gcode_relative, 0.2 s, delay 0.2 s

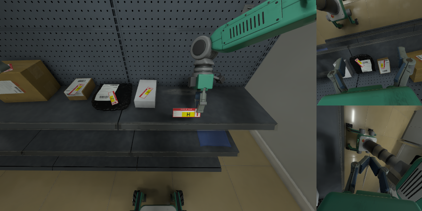R 413 -162 143, -53 0 -85, -85 0 53, 1. L 363 431 333, 0 0 -100, 0 100 0, 116. Base. Head 0 45. Camera 125 0 458, 70 0 -71, 0 -100 0

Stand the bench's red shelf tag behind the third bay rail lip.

T1 G91 G1 X16.2 Y-6.9 Z-22.6 A0.0 B0.0 C0.0 S0.3
